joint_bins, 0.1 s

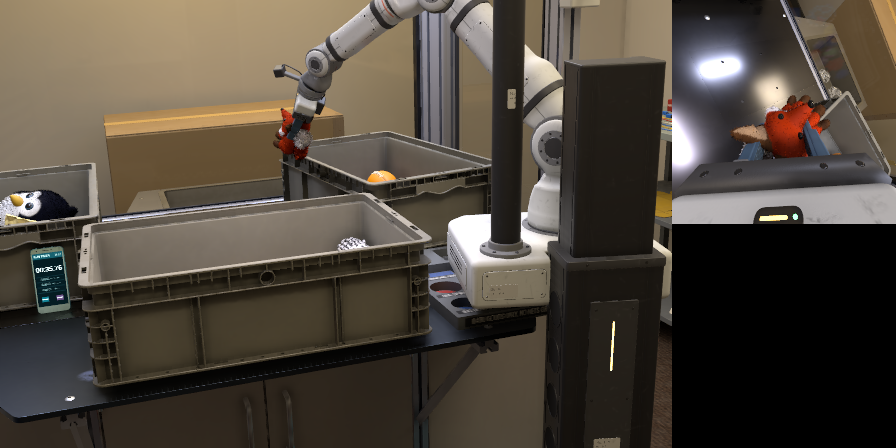R joints -46 38 81 -14 23 -31, 597 531 296, 49 38 -78, 87 -14 48, 47. Torso joints 561. Base. Camera -1403 472 626, 96 -2 -28, -3 -100 -5

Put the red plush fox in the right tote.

135 131 123 130 127 110 87 128 128 128 128
